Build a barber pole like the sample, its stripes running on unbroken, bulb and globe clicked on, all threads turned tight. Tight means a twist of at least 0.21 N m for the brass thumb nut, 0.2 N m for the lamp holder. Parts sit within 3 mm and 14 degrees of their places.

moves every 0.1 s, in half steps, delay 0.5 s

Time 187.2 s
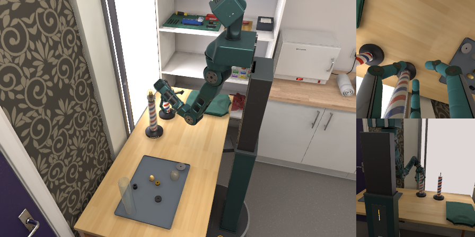C540 R483758578511599499462503408048t500468652i528516652m472516652e519728528

R477548406500490506500
R479548404500488504500
R481548402500488502500
R483546402500488502500
R485544400502488502500
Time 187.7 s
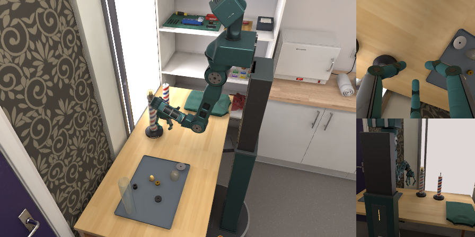C540 R476771553508600502468504405048t500468652i528516652m472516652e526732516

R487540400502488502500
R491538398500486500500
R493534396500486500500
R493532396500486500500
R495528396500484498500
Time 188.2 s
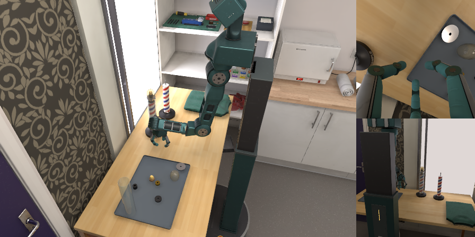C540 R470783527504600504478505402048t500468652i528516652m472516652e530732511

R497526394500484498500
R497524392498482500500
R499524392496482500500
R501522394494480500500
R501522398494480502500
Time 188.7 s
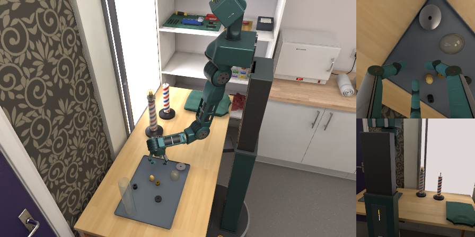C540 R468793500503600507491508401048t500468652i528516652m472516652e525731503

R503524404492482504500
R505522418490484502500
R504518442492488500500
R500516466494494500500
R500516482496496502500
